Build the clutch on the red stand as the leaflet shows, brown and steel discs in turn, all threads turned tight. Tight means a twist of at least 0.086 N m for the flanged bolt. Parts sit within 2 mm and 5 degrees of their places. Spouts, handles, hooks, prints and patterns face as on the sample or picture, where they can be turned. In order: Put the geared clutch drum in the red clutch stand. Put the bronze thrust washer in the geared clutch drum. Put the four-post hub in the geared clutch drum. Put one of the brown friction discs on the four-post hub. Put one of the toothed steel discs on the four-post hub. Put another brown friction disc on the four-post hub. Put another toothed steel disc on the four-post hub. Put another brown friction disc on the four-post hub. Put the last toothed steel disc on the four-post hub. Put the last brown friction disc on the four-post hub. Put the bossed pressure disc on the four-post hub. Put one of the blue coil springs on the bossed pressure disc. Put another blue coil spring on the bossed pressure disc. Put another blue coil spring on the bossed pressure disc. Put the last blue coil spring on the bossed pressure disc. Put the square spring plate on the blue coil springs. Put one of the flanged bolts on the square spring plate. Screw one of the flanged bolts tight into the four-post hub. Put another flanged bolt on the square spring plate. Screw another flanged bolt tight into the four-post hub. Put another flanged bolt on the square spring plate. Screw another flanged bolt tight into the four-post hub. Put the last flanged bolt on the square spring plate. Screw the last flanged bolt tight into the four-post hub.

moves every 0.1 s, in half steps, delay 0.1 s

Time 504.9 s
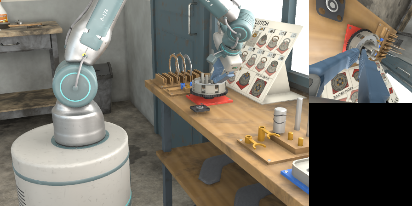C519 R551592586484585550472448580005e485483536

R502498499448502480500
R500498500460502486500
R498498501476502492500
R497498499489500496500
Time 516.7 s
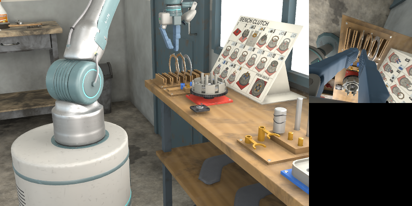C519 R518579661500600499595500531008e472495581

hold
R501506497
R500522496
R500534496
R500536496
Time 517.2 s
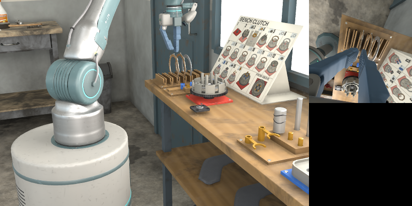C519 R519583661500600499595500531008e472496582

R499528498
R496522497
R494512496
hold
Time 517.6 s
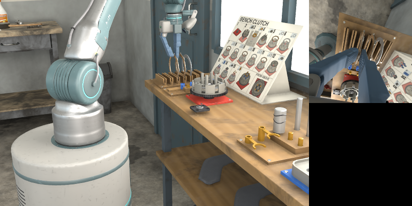C519 R519589661500600499595500531008e472497583

hold
hold
R501498497
hold
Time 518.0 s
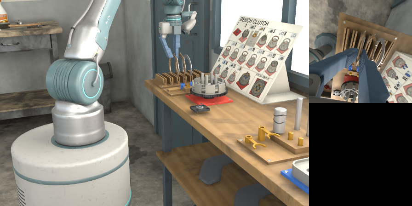C519 R518589661500600499595500531008e472497582

hold
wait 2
R500496496502500499492
hold
R501496497500500500500
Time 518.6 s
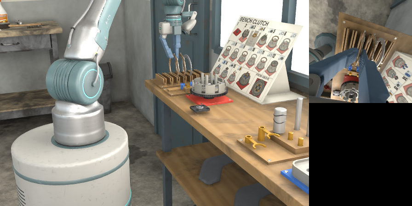C519 R518589660501600499595500531003e472496582

R499498498
hold
hold
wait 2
R501476497
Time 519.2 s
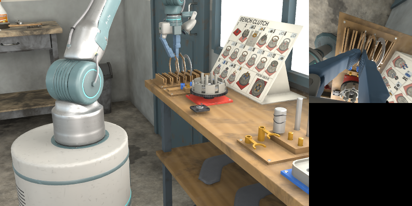C519 R518589661500600499595500532002e472497582

R501454497
R504448489502496499500
R508458476502492499500
R521470450500480500500
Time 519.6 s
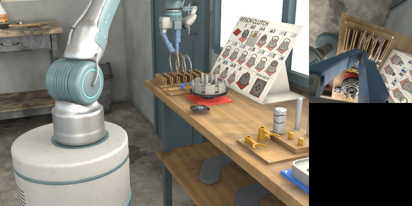C519 R519582659500600499594500533002e472494579

R530476428501468497500
R542480407506452490500
R548484397513440481500
R548488402525436473500
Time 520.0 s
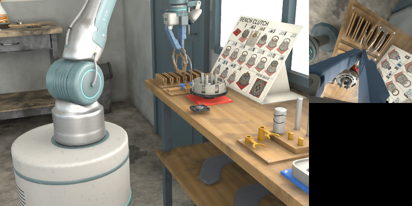C519 R526578644505600503582494557002e469485565

R543490415532438469500
R536492432535446472500
R529494444535454476500
R526496452533460482500
